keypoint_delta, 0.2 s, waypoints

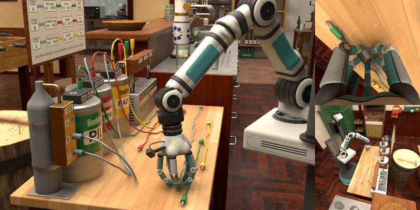R 66 527 1024, 13 99 -11, 20 8 98, 38, tips 0 -30 147, 24 -8 147, 16 21 147, -15 21 147, -25 -8 147. Base. Camera 547, 0 27 96, 100 0 0

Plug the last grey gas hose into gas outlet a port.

R512504502483500505480501492t500503498i497501497m498497497r502497497l504501497 B500500500
